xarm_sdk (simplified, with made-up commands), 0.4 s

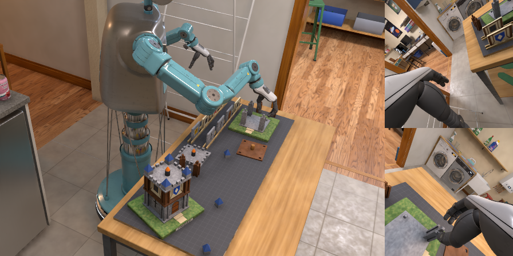R 591 -215 134, 0 -1 -100, 85 -52 0, 30, tips 15 24 124, 23 69 125, 6 69 125. L 353 284 107, -4 0 -100, -100 0 4, 96, tips 15 12 123, 21 -106 124, 4 -106 125. Base. Camera 51 -1659 1059, 12 81 -57, 99 -9 7
right.set_servo_cartesian([590.7, -214.5, 133.6, 179.8, 0.3, 58.3])
right.set_gripper_position(266)
right.move_thumb(15.1, 24.2, 124.3)
right.move_index(23.3, 69.0, 125.1)
right.move_middle(6.1, 69.3, 125.2)
left.set_servo_cartesian([352.7, 284.1, 106.9, 177.6, 0.1, -90.0])
left.set_gripper_position(850)
left.move_thumb(15.1, 12.0, 123.1)
left.move_index(21.2, -105.7, 124.2)
left.move_middle(4.1, -106.2, 125.3)
base.move(0.0, 0.0, 0.0)

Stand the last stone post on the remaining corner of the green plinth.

right.set_servo_cartesian([590.7, -214.8, 147.6, 179.8, 0.3, 58.3])
right.move_thumb(14.4, 24.0, 124.3)
right.move_index(23.3, 69.1, 125.0)
right.move_middle(6.1, 69.4, 125.2)
left.set_servo_cartesian([352.8, 284.2, 107.1, 177.5, 0.0, -90.0])
base.move(-0.1, 0.1, 0.0)
